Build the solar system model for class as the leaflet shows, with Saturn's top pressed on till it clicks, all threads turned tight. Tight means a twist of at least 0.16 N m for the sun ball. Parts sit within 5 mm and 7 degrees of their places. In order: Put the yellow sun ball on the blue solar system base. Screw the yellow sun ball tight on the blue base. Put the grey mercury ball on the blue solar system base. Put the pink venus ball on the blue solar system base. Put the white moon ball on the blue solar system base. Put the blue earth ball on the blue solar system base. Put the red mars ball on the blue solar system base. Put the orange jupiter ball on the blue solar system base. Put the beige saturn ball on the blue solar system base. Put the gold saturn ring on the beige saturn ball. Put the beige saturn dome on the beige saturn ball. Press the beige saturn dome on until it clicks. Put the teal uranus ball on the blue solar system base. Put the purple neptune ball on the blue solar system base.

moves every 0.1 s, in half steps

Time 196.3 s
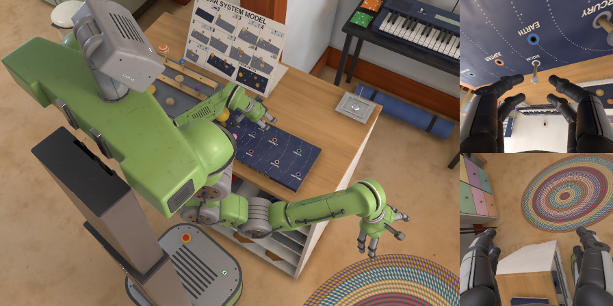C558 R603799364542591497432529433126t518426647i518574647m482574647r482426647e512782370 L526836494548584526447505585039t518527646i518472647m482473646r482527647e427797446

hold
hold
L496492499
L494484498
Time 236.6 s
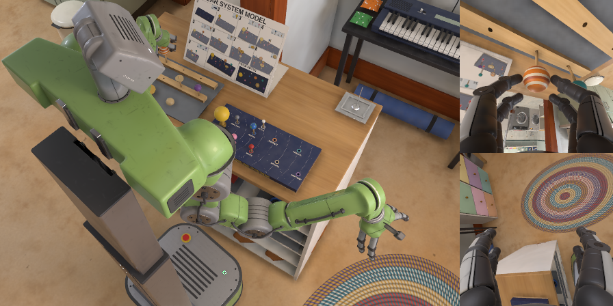C558 R603799364542591497432529433126t518426647i518574647m482574647r482426647e512783370 L423829584505586551400500510043t518529647i518470647m482470647r482530647e413790477

Lt500495500i500505500m500505500r500495500
Lt500500499i500500499m500505500r500495500
Lt500501500m500505500r500495500
Lm500505500r500495500
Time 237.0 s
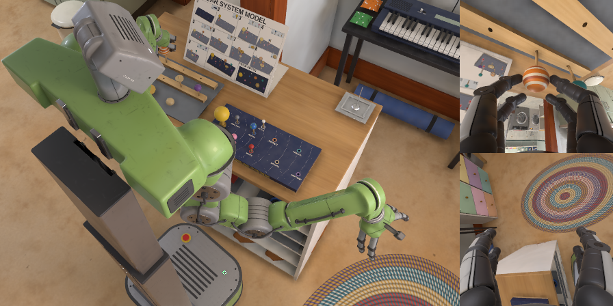C558 R603799364542591497432529433126t518426647i518574647m482574647r482426647e512783370 L423829584505586551400500510042t518529647i518470647m482476647r482524647e413790477

Lm500505500r500495500
Lm500505500r500495500
Li500499501m500505500r500495500
Lm500505500r500495500
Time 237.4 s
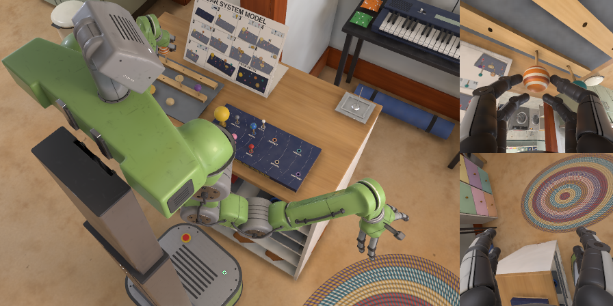C558 R603799364542591497432529433126t518426647i518574647m482574647r482426647e512783370 L423829584505586551400500510043t518529647i518470646m482481647r482518647e413790477

Lm500505500r500495500
Lm500505500r500495500
Lm500505500r500495500
Lm500505500r500495500
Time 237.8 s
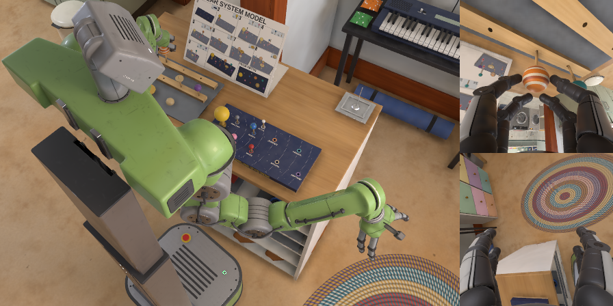C558 R603799364542591497432529433126t518426647i518574647m482574647r482426647e512783370 L423829584505586551400500510044t518529647i518469647m482487647r482513647e413790477

Lm500506500r500495500
Lm500506500r500495500
Lm500506500r500495500
Lt500494498i500508498m500506497r500494497
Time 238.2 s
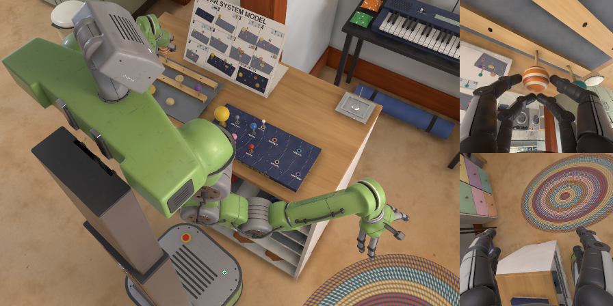C558 R603799364542591497432529433126t518426647i518574647m482574647r482426647e512783370 L423829584505586551400500510044t518529647i518469647m482493647r482508647e413790477

Lt500485495i500521494m500517490r500482490
Lt500499500i500502500m500503499r500498499
Lt500491498i500514497m500514494r500487494
Lt500482495i500526492m500525487r500476487
Lt500476491i500534486m500532479r500468480
Lm500531480
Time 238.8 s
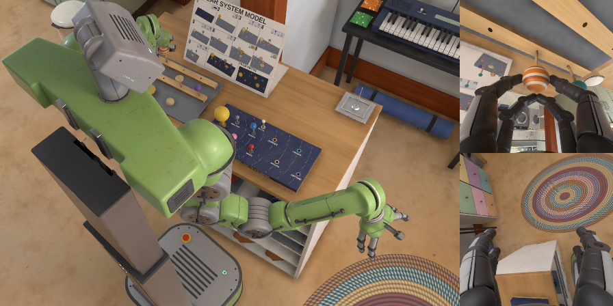C558 R603799364542591497432529433126t518426647i518574647m482574647r482426647e512783370 L423829584505586551400500510037t518526646i518472646m482496646r482505646e413790477

Lt500476491m500531480
Lt500477491
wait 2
L497490497
L497482497
L498476499
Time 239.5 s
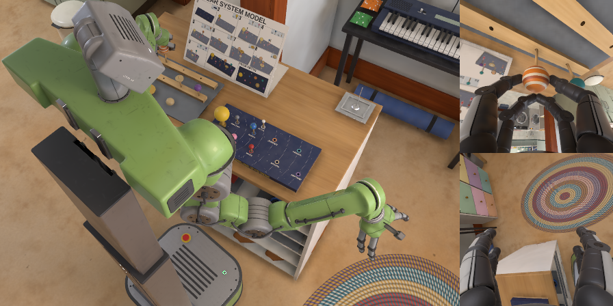C558 R603799364542591497432529433126t518426647i518574647m482574647r482426647e512783370 L423827584505586551400500510037t518526646i518472646m482496646r482505646e413790477

L498476499
L501470498
L504464495
L517456483500504500500
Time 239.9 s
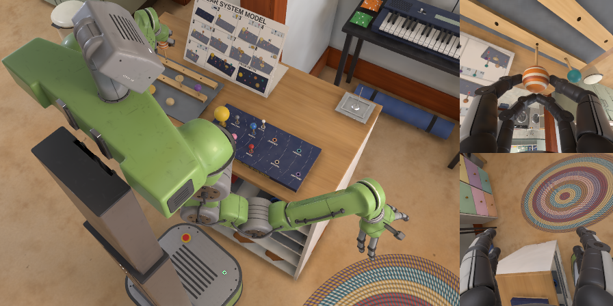C558 R603799365542591497432529433126t518426647i518574647m482574647r482426647e512783370 L424820583505586551400500510037t518526646i518472646m482496646r482505646e414789478

L534452466500508500500
L555452447500512500500
L571456434501516498500
L579462428501520498500
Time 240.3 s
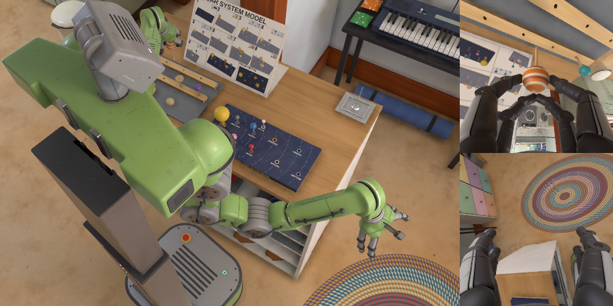C558 R603799364542591497432529433126t518426647i518574647m482574647r482426647e512783370 L436811572510585551402500519037t518526646i518472646m482496646r482505646e416790473

L580468426500520500500
L582472425500522500500
L582474425501522498500
L582478425501524498500
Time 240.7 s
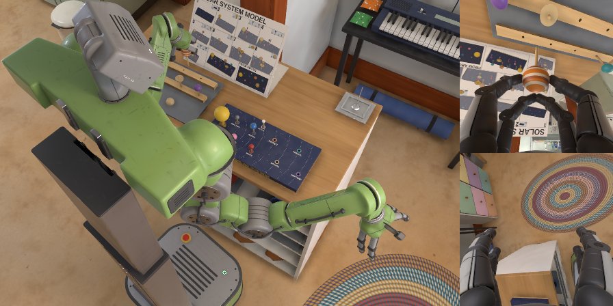C558 R603799364542591497432529433126t518426647i518574647m482574647r482426647e512783370 L453805557517585550406499534037t518526646i518472646m482496646r482505646e419792465

L582480425500524497500
L583482423498526499500
L583484423501526498500
L581486422501526498500
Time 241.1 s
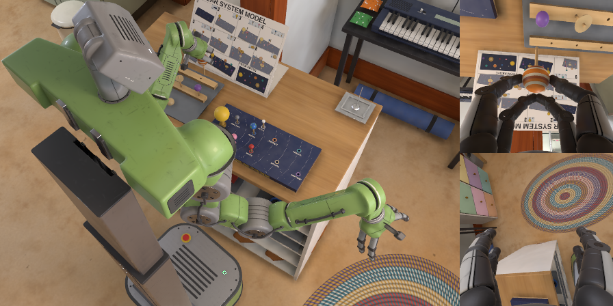C558 R603799364542591497432529433126t518426647i518574647m482574647r482426647e512783370 L471802541526584547413499550037t518526646i518472646m482496646r482505646e422792458

L581488422500528497500
L582490425500528497500
L582494425501528498500
L580496424501528498500
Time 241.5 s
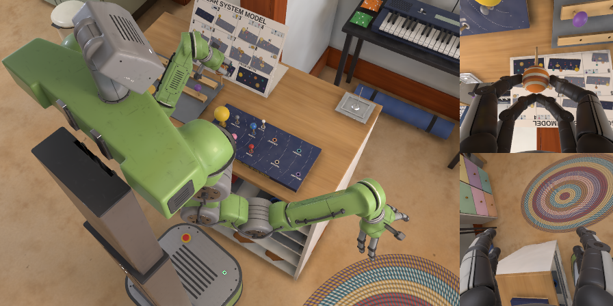C558 R603799364542591497432529433126t518426647i518574647m482574647r482426647e512783370 L489800526535584542424499565037t518526646i518472646m482496646r482505646e424793454

L581500422500528497500
L581502422500528497500
L580504424500528497500
L577508424500528497500
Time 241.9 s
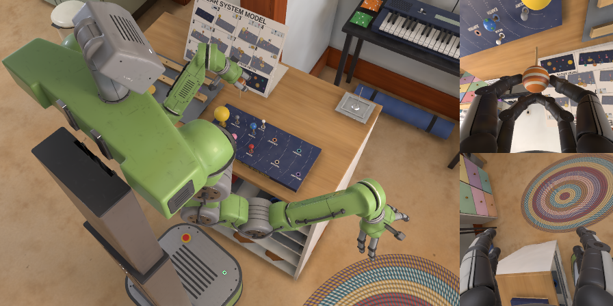C558 R603799364542591497432529433126t518426647i518574647m482574647r482426647e512783370 L506801509544583535439499579037t518526646i518472646m482496646r482505646e428793451

L577514424500528497500
L579518425500526497500
L576524425500524497500
L574530424500524497500
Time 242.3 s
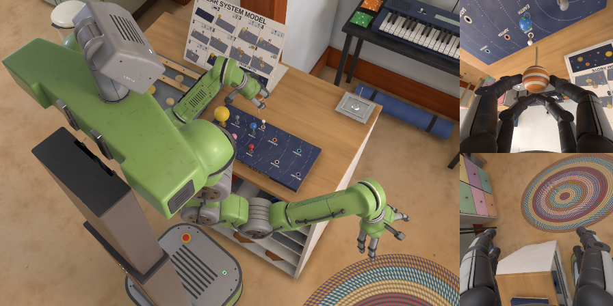C558 R603799364542591497432529433126t518426647i518574647m482574647r482426647e512783370 L523805494550583526454500589037t518526646i518472646m482496646r482505646e432793449

L571540429500522497500
L564546434500520497500
L553552443500518497500
L538548461500512497500
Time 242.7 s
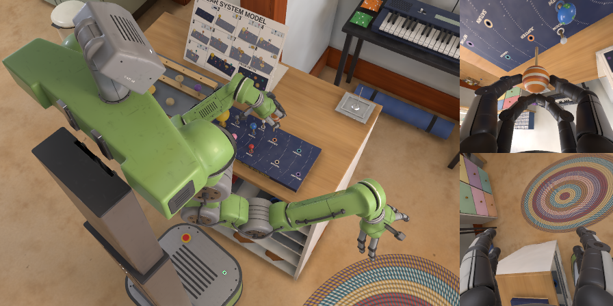C558 R603799364542591497432529433126t518426647i518574647m482574647r482426647e512783370 L537815480553582520466499594037t518526646i518472646m482496646r482505646e436794446

L524540478500508497500
L511524491
L501510498
hold
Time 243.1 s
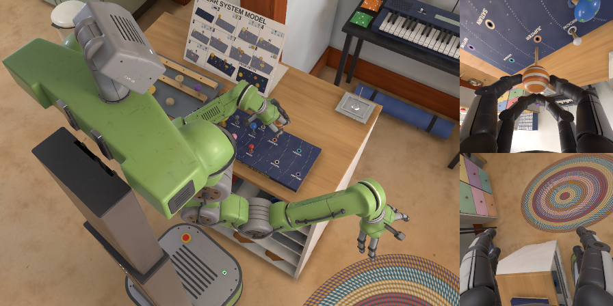C558 R603799364542591497432529433126t518426647i518574647m482574647r482426647e512783370 L539820478554582518468500595037t518526646i518472646m482496646r482505646e436795446

hold
L497498500
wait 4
L496498502
hold
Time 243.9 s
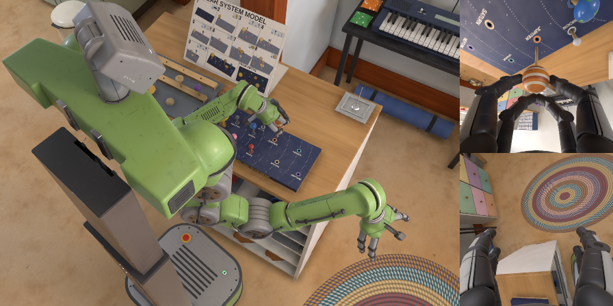C558 R603799364542591497432529433126t518426647i518574647m482574647r482426647e512783370 L539820479554582518468500595037t518526646i518472646m482496646r482505646e436795446

hold
hold
L485502496
L475506492
L477508493499500502500
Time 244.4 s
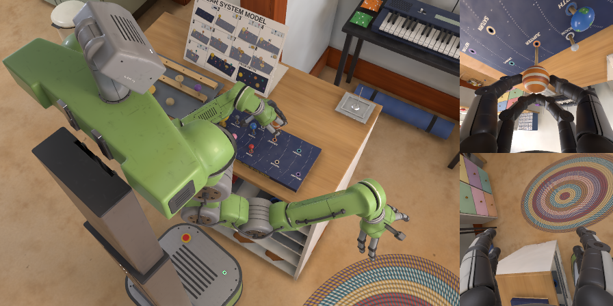C558 R603799364542591497432529433126t518426647i518574647m482574647r482426647e512783370 L536821478554582518468500595037t518526646i518472646m482496646r482505646e433795445

L487506497
L494504500
L499504502
L500504500
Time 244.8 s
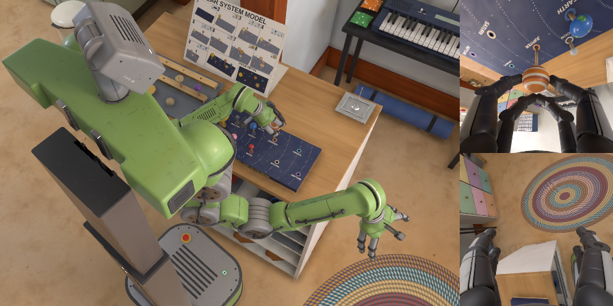C558 R603799364542591497432529433126t518426647i518574647m482574647r482426647e512783370 L536822478554582518468500595037t518526646i518472646m482496646r482505646e433796445

hold
L497500500
hold
L497498500
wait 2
L498500499
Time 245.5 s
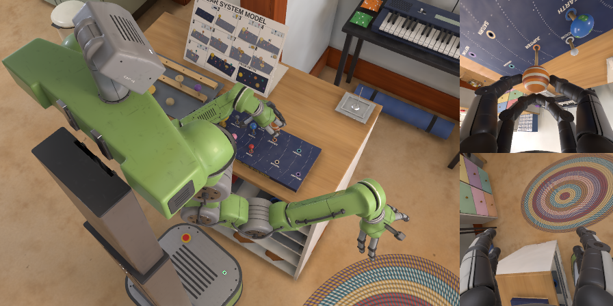C558 R603799364542591497432529433126t518426647i518574647m482574647r482426647e512783370 L536822478554582518468500595037t518526646i518472646m482496646r482505646e433796445

L500502500
L502504501
L502502501
L500502500
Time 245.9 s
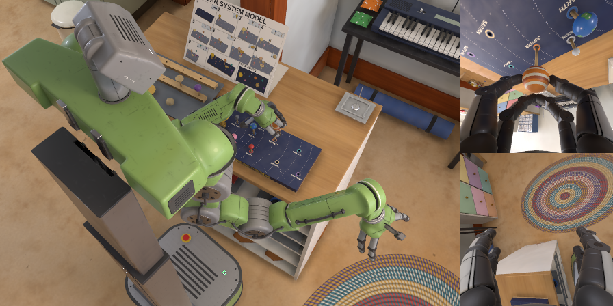C558 R603799364542591497432529433126t518426647i518574647m482574647r482426647e512783370 L537823478554582518468500595037t518526646i518472646m482496646r482505646e433796445

L500502500
hold
L497500500
L496502502
